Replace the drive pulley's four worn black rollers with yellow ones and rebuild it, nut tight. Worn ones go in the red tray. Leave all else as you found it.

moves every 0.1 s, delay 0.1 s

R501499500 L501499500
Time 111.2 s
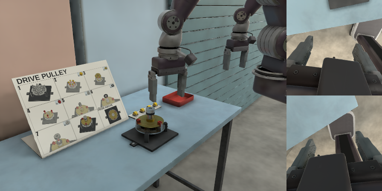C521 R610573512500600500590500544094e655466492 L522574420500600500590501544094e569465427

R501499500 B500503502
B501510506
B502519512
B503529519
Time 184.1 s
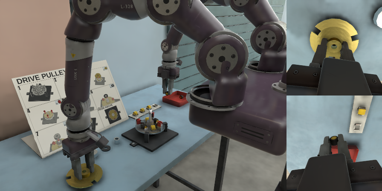C521 R537608521499600499416500554018e566494494 L457627393500600500568500573033e477503390

R529515547501508499500
R528514547502507500500
R528513546502507500500
R524512539501507500500
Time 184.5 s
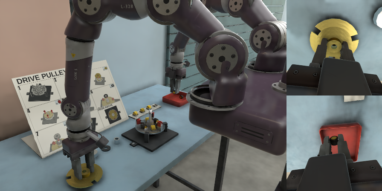C521 R549614542500600499423500564018e573504506 L457627393500600500568500573033e477502390

R519510531501505500500
R511505517
hold
hold
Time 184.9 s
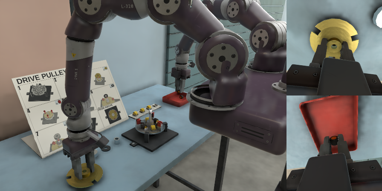C521 R555618553500600500427500568018e577509510 L457626393500600500568500573033e477502390

R501499499
R501502500
R501514500
R502524500
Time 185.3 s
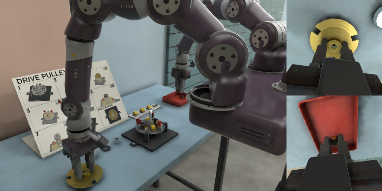C521 R555618553500600500427500568018e577509510 L457627393500600500568500573033e477503390

R502523500
R501517500
R501508499
hold
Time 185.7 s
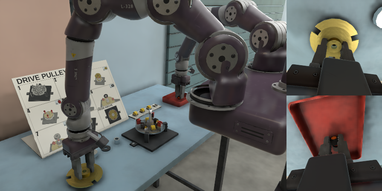C521 R555628553500600500427500568018e576518512 L457627393500600500568500573033e477502390

hold
hold
R501500500500500500510
hold
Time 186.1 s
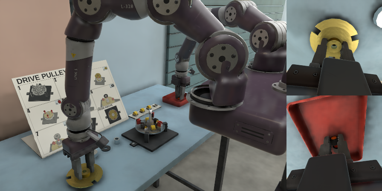C521 R555628553500600500427500568028e576518512 L457627393500600500568500573033e477503390

hold
R500499499
hold
hold
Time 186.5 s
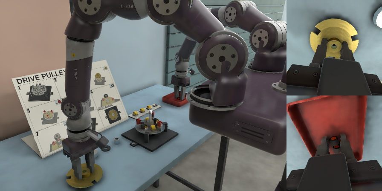C521 R555628553500600500427500568028e576518512 L457627393500600500568500573033e477503390

hold
R501487500
R500476499
R496471495
R489474490
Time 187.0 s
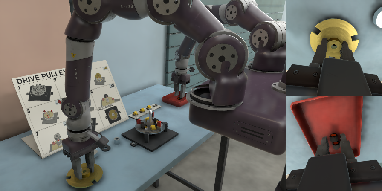C521 R555623553500600501427499568028e576513511 L457627393500600500568500573033e477502390

R479484483
R471495477
R464501473
R459502470499500500500
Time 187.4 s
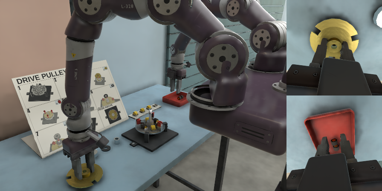C521 R544617544500600501427500568028e568507504 L457627393500600500568500573033e477503390

R459502468
R459502467
R459502468
R460502469
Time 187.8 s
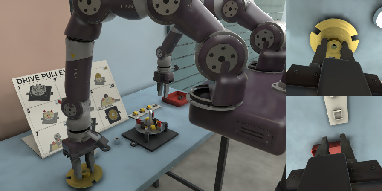C521 R525618531501600500427500568028e557509496 L457627393500600500568500573033e477502390

R466502474
R474501481
R487500490
R497499497
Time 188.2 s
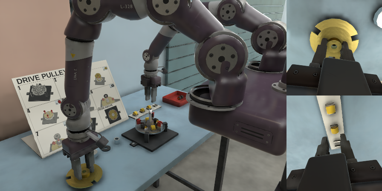C521 R511619520501600500427500568028e550512490 L457627393500600500568500573033e477502390

hold
hold
R502509500
R502519500
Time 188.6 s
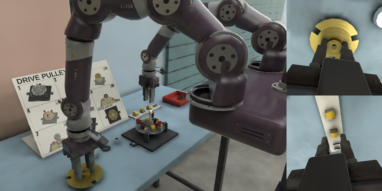C521 R511619520500600500427500568028e550514490 L457627393500600500568500573033e477502390

R501520501
R501517501
R502509500
hold
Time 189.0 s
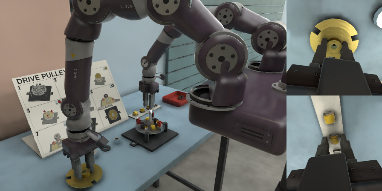C521 R511628520501600500427501568028e549520491 L457627393500600500568500573033e477502390

hold
R501499500
R501500500500500500488
hold
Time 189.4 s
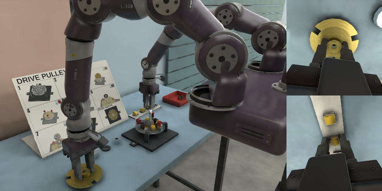C521 R511628520500600500427500568028e549520491 L457627393500600500568500573033e477502390

hold
hold
hold
hold
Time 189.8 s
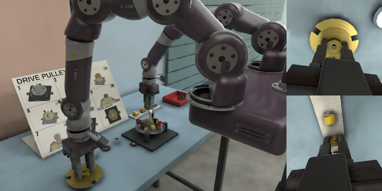C521 R511628520501600500427500568020e549520491 L457627393500600500568500573033e477503390

R501495500
R501490500
R501483500
R501476500501500501490
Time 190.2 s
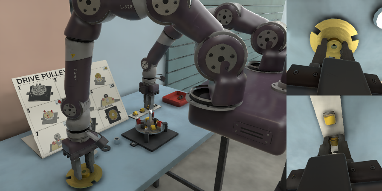C521 R511628520501600499427501568019e549518491 L456627393500600500568500573033e477502390

R503477498
R502481498
R500477491499498500500
R498473481499496500500
